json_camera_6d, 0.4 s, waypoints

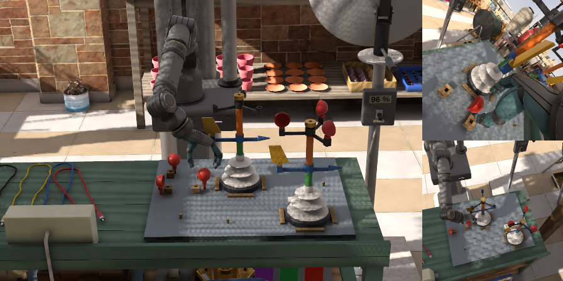R -21 64 1966, 3 90 44, 100 -3 -2, 52, tips 12 7 104, 17 71 106, 4 72 105. Base. Camera 1891, -3 -89 -45
{"arm": {"position": [-0.021, 0.064, 1.966], "rotation": [0.003, -0.445, 0.896, 1.000, -0.026, -0.017], "gripper": 0.052, "thumb": [0.012, 0.007, 0.104], "index": [0.017, 0.071, 0.106], "middle": [0.004, 0.072, 0.105]}, "base": [0.000, 0.000, 0.000]}

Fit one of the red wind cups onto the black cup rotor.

{"arm": {"position": [-0.021, 0.090, 1.991], "rotation": [-0.016, -0.446, 0.895, 0.999, -0.041, -0.003], "gripper": 0.036, "thumb": [0.012, 0.015, 0.105], "index": [0.017, 0.064, 0.106], "middle": [0.004, 0.061, 0.106]}, "base": [0.000, 0.000, 0.000]}
